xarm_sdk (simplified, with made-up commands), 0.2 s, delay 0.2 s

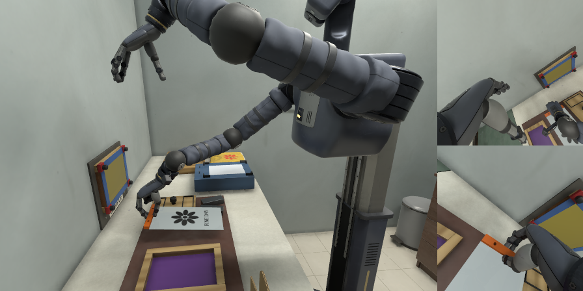R 650 -67 92, 0 0 -100, 100 0 0, 13, tips 16 33 125, 24 61 125, 6 61 125, -10 42 56, -22 41 51. L 611 -9 569, 0 0 -100, -100 0 0, 96, tips 15 12 123, 21 -106 124, 4 -106 125, -13 -107 122, -28 -104 102. Camera 448 675 556, -7 -96 -28, -100 8 -3
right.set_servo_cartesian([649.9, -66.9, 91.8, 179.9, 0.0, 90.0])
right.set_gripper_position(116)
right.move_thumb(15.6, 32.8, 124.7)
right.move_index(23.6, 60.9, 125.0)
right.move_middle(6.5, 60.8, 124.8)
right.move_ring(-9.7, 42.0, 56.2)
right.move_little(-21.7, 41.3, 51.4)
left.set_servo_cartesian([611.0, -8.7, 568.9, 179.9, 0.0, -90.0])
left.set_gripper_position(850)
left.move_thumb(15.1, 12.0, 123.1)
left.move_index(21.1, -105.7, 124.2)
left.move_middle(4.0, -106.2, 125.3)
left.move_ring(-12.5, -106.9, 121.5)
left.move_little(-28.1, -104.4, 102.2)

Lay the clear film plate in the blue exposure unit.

right.set_servo_cartesian([615.0, -146.6, 116.4, 181.2, 0.0, 90.0])
right.set_gripper_position(0)
right.move_thumb(16.8, 50.7, 118.5)
right.move_index(21.9, 53.1, 122.6)
right.move_middle(6.0, 53.1, 121.7)
right.move_ring(-9.8, 42.2, 55.8)
right.move_little(-21.2, 40.8, 52.1)
left.set_servo_cartesian([610.6, -9.7, 569.2, 179.9, 0.0, -90.0])
